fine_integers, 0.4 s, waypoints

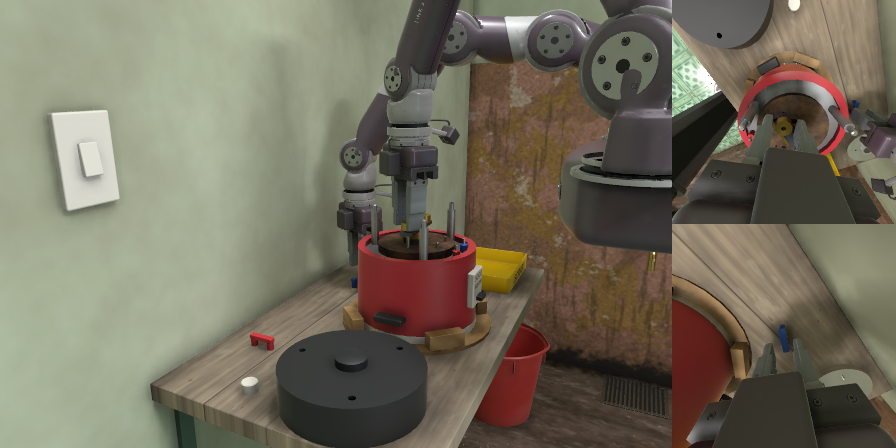R 545 -93 53, -1 0 -100, 87 -50 -1, 27. L 380 44 192, 1 -1 -100, 80 -60 1, 32. Base. Camera 59 804 402, 50 -83 -25, -86 -51 -3
54453,-9284,5294,-27161,-15706,62,2737,38049,4386,19193,27992,14077,56,3229,0,0,0

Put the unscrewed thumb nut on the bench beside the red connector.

54449,-9287,5298,-27164,-15683,42,2737,38042,4410,19173,31351,1034,134,3228,-14,6,0
